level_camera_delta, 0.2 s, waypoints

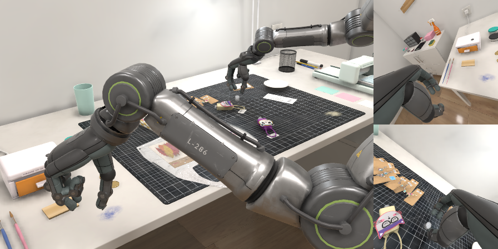R 199 559 1471, 0 100 0, -59 0 81, 35, tips 18 30 148, 28 83 149, 7 82 149, -12 48 79, -25 47 71. L -187 414 547, 0 100 0, 99 0 -16, 33, tips 18 -30 148, 28 -81 149, 7 -81 149, -12 -48 79, -25 -47 71. Camera 611, -1 44 90, 100 2 0

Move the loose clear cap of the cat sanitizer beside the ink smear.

R501508500500500500501t500502499i500501500m500499499r500500499l501500499 L500500500500500500499t500499500i500500500m500500500r500501500l500500499
